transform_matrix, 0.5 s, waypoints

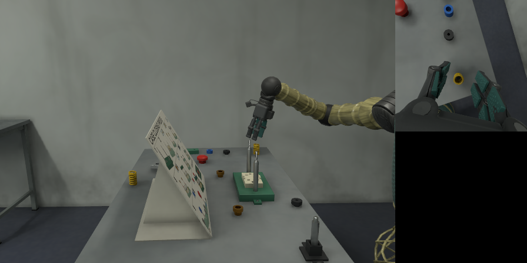R 480 -577 98, 23 -19 -96, -66 -75 -1, 58. Camera 946 784 439, -14 -96 -22, -99 15 -2
matrix: 0.711 -0.664 0.230 0.480 -0.637 -0.748 -0.187 -0.577 0.296 -0.014 -0.955 0.098; gripper: 0.058

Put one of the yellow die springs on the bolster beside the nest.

matrix: 0.713 -0.663 0.227 0.482 -0.635 -0.748 -0.191 -0.578 0.296 -0.008 -0.955 0.060
